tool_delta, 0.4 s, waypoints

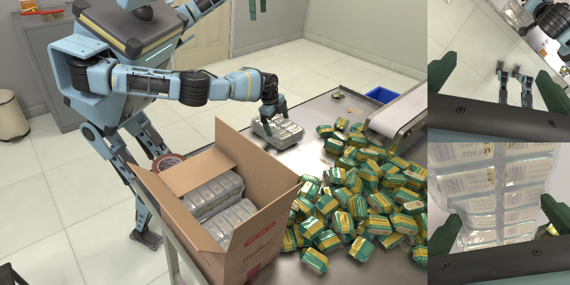R 267 699 999, 35 94 2, 65 -26 71, 110. L 168 306 1164, 13 99 -7, -42 0 -91, 110. Camera 751, 0 62 78, 100 0 0

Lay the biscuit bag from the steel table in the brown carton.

R504497518499500500490 L501500501
